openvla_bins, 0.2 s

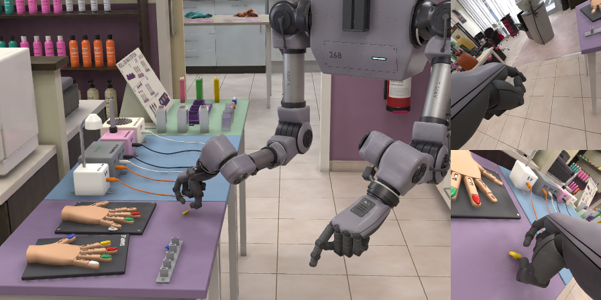R -102 156 1900, -5 94 35, -61 -31 73, 10, tips 15 29 109, 22 64 110, 5 43 75, -11 40 66, -27 37 59. L 231 216 1341, -10 94 33, 86 -9 50, 0, tips 27 -83 88, 26 -110 121, 5 -41 64, -11 -37 59, -27 -37 55. Base. Camera 739, -2 -95 -30

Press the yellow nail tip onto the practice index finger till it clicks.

133 128 125 120 131 119 29 128 128 128 128 128 128 128 128 128 128 128 128 128 128 128 128 128 128 128 128 128 0 128 128 128 128 128 128 128 128 128 128 128 128 128 128 128 128 128 128
